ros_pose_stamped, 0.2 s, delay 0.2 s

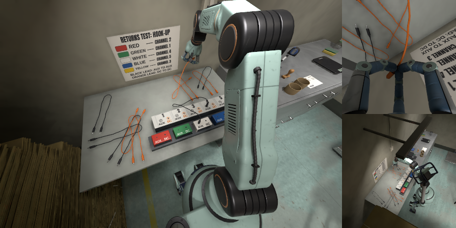R 653 -135 1064, 36 -2 -93, 83 46 31, 2, tips 0 -14 132, 8 3 132, -4 2 133. Base. Camera 39 189 1503, 51 -17 -85, -31 -95 0
pose: {position: {x: 0.6528, y: -0.1351, z: 1.0642}, orientation: {x: 0.514, y: 0.839, z: 0.085, w: 0.161}}
gripper: {position: 0.0020}
thumb: {thumb_x: 0.0000, thumb_y: -0.0140, thumb_z: 0.1317}
index: {index_x: 0.0079, index_y: 0.0031, index_z: 0.1317}
middle: {middle_x: -0.0039, middle_y: 0.0023, middle_z: 0.1326}
base: {forward: 0.0000, left: 0.0000, turn_left: 0.000}

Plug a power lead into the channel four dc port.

pose: {position: {x: 0.6493, y: -0.1076, z: 1.1574}, orientation: {x: 0.515, y: 0.815, z: 0.153, w: 0.218}}
gripper: {position: 0.0004}
thumb: {thumb_x: 0.0000, thumb_y: -0.0110, thumb_z: 0.1308}
index: {index_x: 0.0038, index_y: 0.0024, index_z: 0.1294}
middle: {middle_x: 0.0011, middle_y: -0.0004, middle_z: 0.1289}
base: {forward: -0.0001, left: 0.0001, turn_left: 0.000}
